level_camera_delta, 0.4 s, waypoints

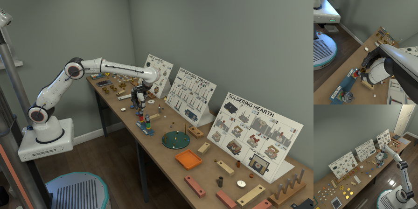R -156 693 1255, 1 100 0, -62 0 78, 25, tips 21 43 177, 33 89 178, 9 89 178, -14 57 94, -30 55 85. Base. Camera 827, -3 48 88, 100 7 0

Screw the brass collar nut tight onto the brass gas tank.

R500500500500500500488t501503500i500492500m500491500r500500500l500500500 B500500500
